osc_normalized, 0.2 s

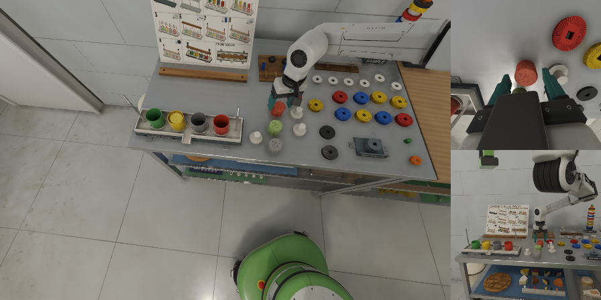R 769 -182 50, 0 0 -100, -26 -96 0, 67. Base. Head -24 69. Camera 493 172 584, 33 -15 -93, -41 -91 0

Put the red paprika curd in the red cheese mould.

[0.000, 0.000, -0.005, 0.000, 0.000, 0.000, 0.02, 0.000, 0.000, 0.000, 0.000, 0.000]
